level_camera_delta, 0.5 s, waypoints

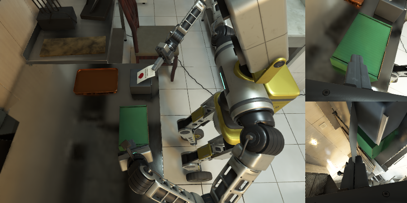R 21 704 607, -55 29 -78, 45 89 1, 0. L -73 707 223, -24 65 73, 95 0 31, 0. Base. Camera 846, 1 86 51, 100 -2 0

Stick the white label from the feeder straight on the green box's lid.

R487480443500498500499 L500500500 B500500500
